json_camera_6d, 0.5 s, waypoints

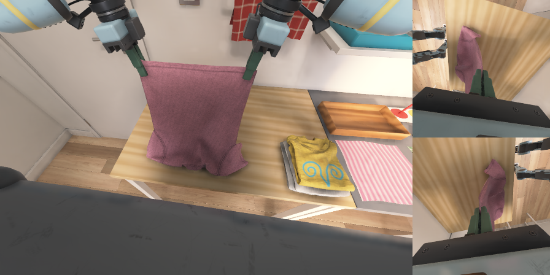R 107 -164 379, -18 56 81, -13 80 -58, 3. L -177 -188 414, 17 60 78, 13 -80 58, 3. Base. Head 8 55. Camera 535, 0 -57 -82
{"right": {"position": [0.107, -0.164, 0.379], "rotation": [0.974, 0.214, 0.074, -0.132, 0.800, -0.585], "gripper": 0.003}, "left": {"position": [-0.177, -0.188, 0.414], "rotation": [-0.976, -0.003, 0.217, 0.132, -0.801, 0.584], "gripper": 0.003}, "base": [0.000, 0.000, 0.000], "head": [0.139, 0.959]}

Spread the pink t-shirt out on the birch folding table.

{"right": {"position": [0.103, -0.164, 0.272], "rotation": [0.975, 0.209, 0.073, -0.139, 0.837, -0.529], "gripper": 0.000}, "left": {"position": [-0.180, -0.190, 0.308], "rotation": [-0.976, -0.003, 0.219, 0.122, -0.839, 0.531], "gripper": 0.001}, "base": [0.000, 0.000, 0.000], "head": [0.139, 0.958]}
